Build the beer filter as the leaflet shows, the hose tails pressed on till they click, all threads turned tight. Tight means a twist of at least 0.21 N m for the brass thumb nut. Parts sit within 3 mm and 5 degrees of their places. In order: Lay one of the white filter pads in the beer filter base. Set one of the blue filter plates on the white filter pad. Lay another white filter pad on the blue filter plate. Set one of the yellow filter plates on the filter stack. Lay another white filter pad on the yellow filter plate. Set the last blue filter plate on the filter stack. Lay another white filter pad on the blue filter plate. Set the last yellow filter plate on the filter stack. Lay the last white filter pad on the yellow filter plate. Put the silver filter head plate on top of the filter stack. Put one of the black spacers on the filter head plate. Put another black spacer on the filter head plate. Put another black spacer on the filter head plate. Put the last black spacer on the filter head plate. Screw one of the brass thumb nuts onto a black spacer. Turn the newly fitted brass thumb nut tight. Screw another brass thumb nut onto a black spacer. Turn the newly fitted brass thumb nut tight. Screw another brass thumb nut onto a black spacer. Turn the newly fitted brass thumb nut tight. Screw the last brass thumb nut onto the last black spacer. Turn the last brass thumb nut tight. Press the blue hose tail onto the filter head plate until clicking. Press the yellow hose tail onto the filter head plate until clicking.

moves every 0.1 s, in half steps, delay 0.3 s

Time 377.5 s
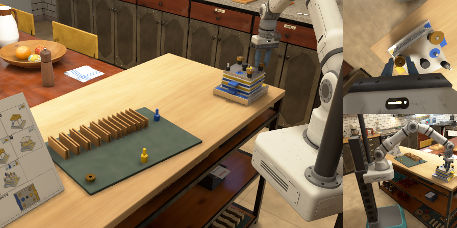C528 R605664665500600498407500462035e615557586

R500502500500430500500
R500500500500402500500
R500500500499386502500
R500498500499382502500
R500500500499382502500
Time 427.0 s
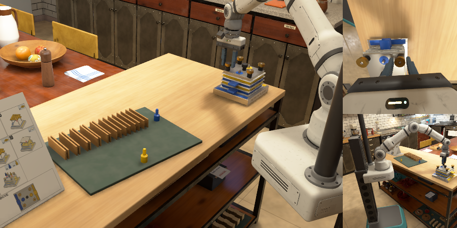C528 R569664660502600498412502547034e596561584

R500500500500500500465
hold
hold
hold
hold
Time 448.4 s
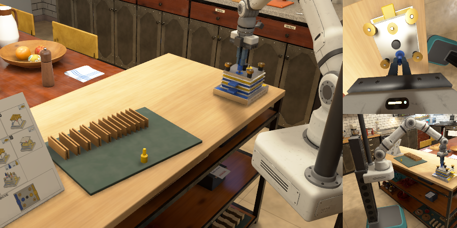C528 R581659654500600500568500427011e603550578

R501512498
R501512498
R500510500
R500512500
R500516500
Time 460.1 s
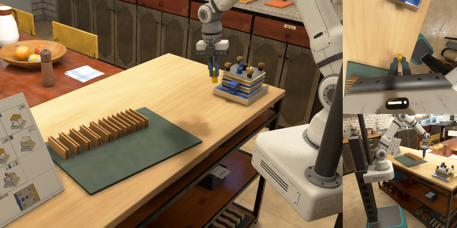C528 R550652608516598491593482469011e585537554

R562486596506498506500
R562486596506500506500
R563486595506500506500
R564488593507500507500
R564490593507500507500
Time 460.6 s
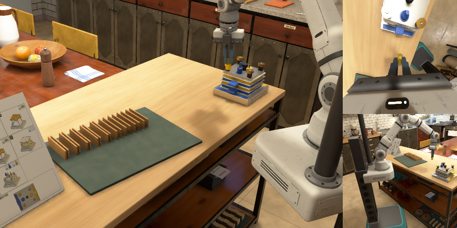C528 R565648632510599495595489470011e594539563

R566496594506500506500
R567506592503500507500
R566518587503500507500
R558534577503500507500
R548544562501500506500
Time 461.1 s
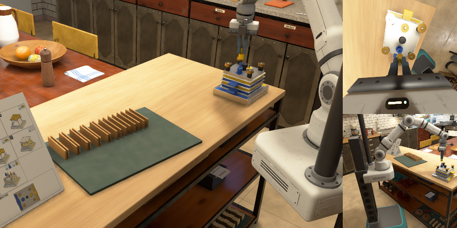C528 R582646656504600499595496469011e603546574

R530546538
R513538517
R502520504
hold
R501500498
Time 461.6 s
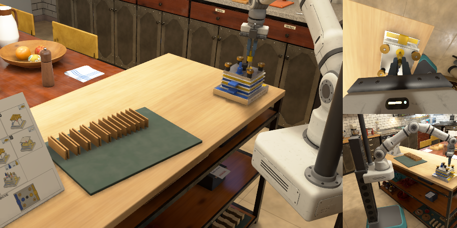C528 R593656671499600499595500469011e610559586

hold
hold
hold
hold
R498502499
R498506499
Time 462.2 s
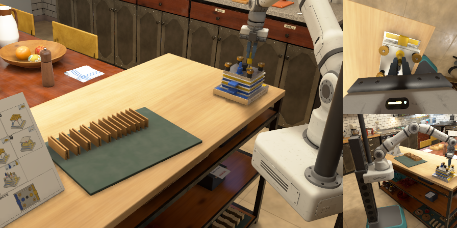C528 R593658671500600500595500469011e610560587

R499510497
R501512498
R500510500
R500510500
R500510500
R500512500
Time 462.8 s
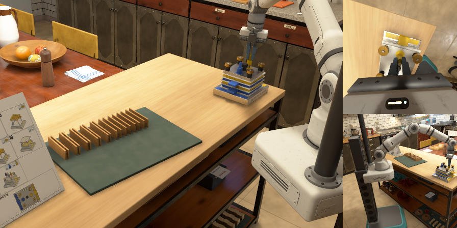C528 R593659671500600500595500469011e609561588

R500512500
R500512500
R500512500
R500514500
R500518500
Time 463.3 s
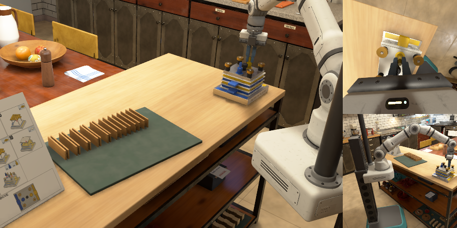C528 R593662671500600500595500469010e609562588

R500520500498500499500
R500522500
R500524500
R500524500
hold
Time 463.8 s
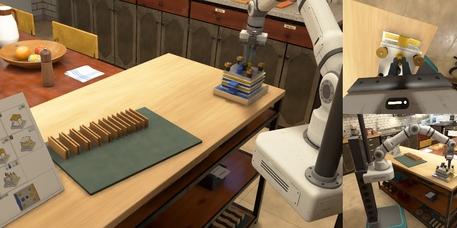C528 R593663671500600500595500469010e609562589

hold
R498516499
R498508499
R498500499
R498494499
R498492499
hold
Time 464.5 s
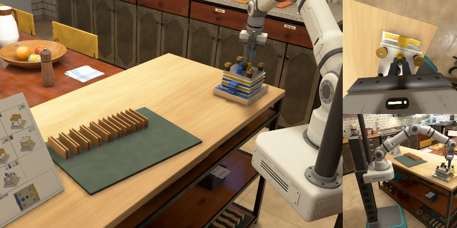C528 R593663671500600500595500469011e609563589

hold
R501498498
hold
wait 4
R500498500500500500500
hold
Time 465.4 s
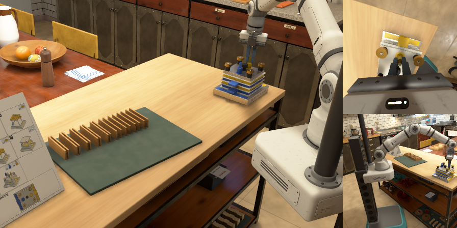C528 R593663671500600500595500469011e609562589

R500498500500500500515
hold
R501500498
hold
R500496500
R500482500
R500466496500500500540
R502446485500500500540
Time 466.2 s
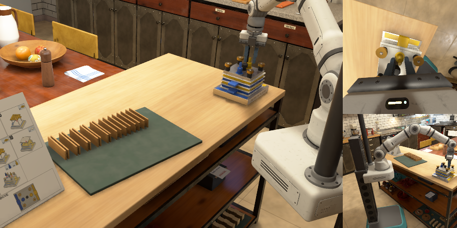C528 R594663671500600500595500469026e609562589

R506430473500500500540
R510422454500500500537
R515420443
R515424439
R514432445
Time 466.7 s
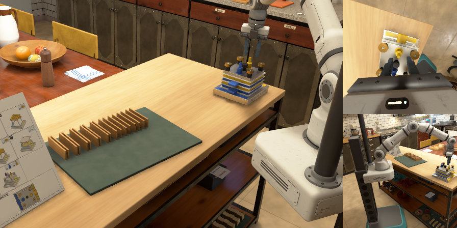C528 R594655670500600500595500469038e610556584

R510452459
R507470474
R505486489
hold
hold
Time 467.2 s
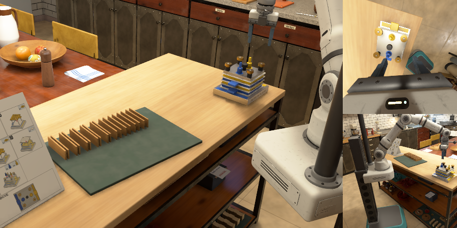C528 R597635656500600500595500469070e613540571

hold
hold
hold
hold
hold
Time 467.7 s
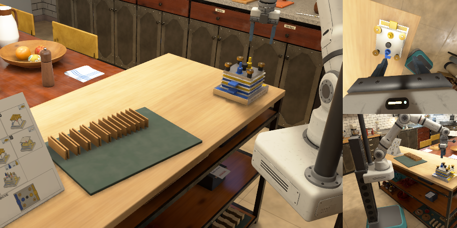C528 R598633654500600500595500469070e613539569

hold
hold
hold
hold
hold
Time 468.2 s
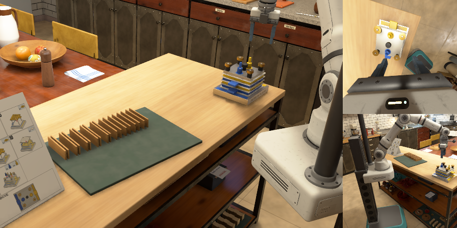C528 R598634654500600499595500469070e613539569

done
